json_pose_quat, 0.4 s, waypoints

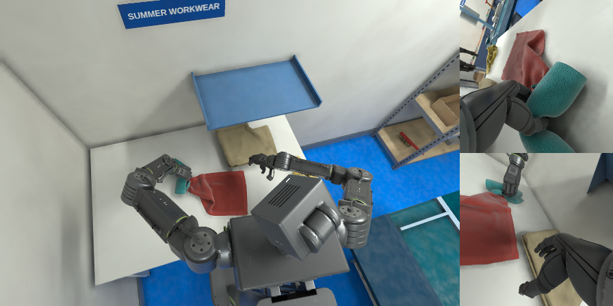R 458 -82 128, 0 0 -100, 73 68 0, 61, tips 12 2 105, 18 76 105, 3 76 105, -10 77 102, -23 78 91. L 499 291 39, 31 8 -95, 38 90 21, 22, tips 13 -22 104, 18 -56 105, 3 -56 105, -10 -51 102, -23 -53 92. Base. Camera 2 187 1214, 45 -12 -88, -15 -99 6
{"right": {"position": [0.458, -0.082, 0.128], "rotation": [0.001, -0.399, -0.917, -0.002], "gripper": 0.061, "thumb": [0.012, 0.002, 0.105], "index": [0.018, 0.076, 0.105], "middle": [0.003, 0.076, 0.105], "ring": [-0.010, 0.077, 0.102], "little": [-0.023, 0.078, 0.091]}, "left": {"position": [0.499, 0.291, 0.039], "rotation": [0.147, 0.207, 0.964, 0.075], "gripper": 0.022, "thumb": [0.013, -0.022, 0.104], "index": [0.018, -0.056, 0.105], "middle": [0.003, -0.056, 0.105], "ring": [-0.010, -0.051, 0.102], "little": [-0.023, -0.053, 0.092]}, "base": [0.000, 0.000, 0.000]}

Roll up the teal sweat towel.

{"right": {"index": [0.018, 0.075, 0.105], "ring": [-0.010, 0.076, 0.102], "little": [-0.023, 0.077, 0.091]}, "left": {"position": [0.497, 0.288, 0.038], "rotation": [0.148, 0.229, 0.959, 0.074], "gripper": 0.021, "thumb": [0.013, -0.022, 0.105], "index": [0.018, -0.057, 0.105]}}
